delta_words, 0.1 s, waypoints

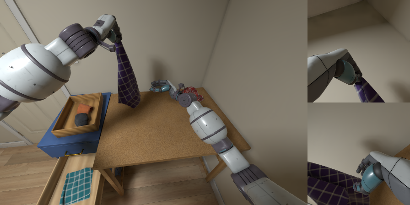R -4 436 659, -98 14 16, 17 0 99, 37, tips 21 30 153, 30 87 155, 6 87 155. L -177 139 658, 15 58 80, -12 81 -57, 0, tips 16 -49 154, 26 -61 154, 6 -63 155. Base. Head -7 41. Camera 1506, 0 66 75, 100 0 0

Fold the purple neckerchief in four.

R left 1 up 1 near 2 ccw 3 close 1t500500500i500500500m500500500 L near 2 cw 8t508470488i502516493m501510495 B500501500 E501501
